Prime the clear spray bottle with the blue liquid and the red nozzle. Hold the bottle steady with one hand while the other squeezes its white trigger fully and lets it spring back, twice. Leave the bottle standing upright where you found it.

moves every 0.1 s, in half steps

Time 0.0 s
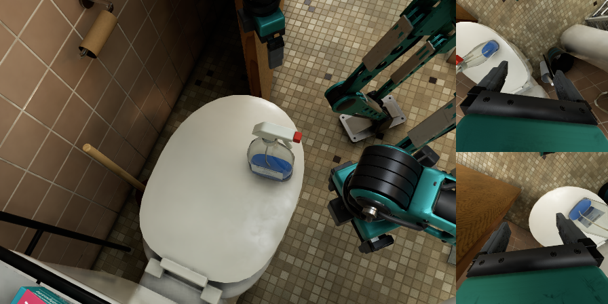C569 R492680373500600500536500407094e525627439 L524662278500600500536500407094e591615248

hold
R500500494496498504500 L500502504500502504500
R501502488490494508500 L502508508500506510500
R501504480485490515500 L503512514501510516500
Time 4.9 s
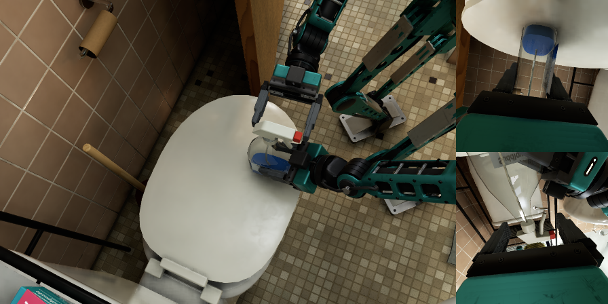C569 R497683324466500406594500466094e551641425 L490716321422550538456501410056e584638285

hold
hold
L500500500500500500492
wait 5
R495500480500502502496
R490500460502504504494
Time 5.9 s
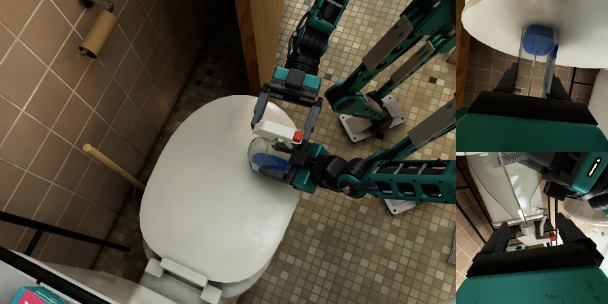C569 R496683321465500406594501465093e551641423 L490716321422550538456501410056e584638285

R486498453
R484500457500502502490
R487500467
R493500478500500500484
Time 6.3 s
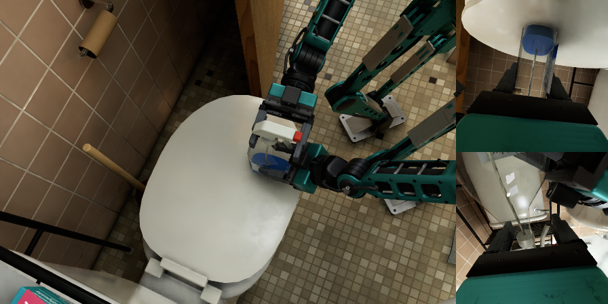C569 R493682313464499407593502464074e549642414 L490716321422550538456501410056e584638285

R494502492502500502500
R496504498502500504480
R496502498502500506500
R498502498502498504490
